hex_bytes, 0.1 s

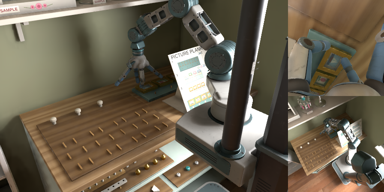R -44 563 1184, 0 100 0, -32 0 95, 42, tips 0 -30 158, 124 0 139, 0 30 158, -124 0 138. Base. Camera 645, -2 48 88, 100 4 0

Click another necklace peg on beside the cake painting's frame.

92A7D07FD8027FA7F4BDF800800800800800800800800800800800800800800800
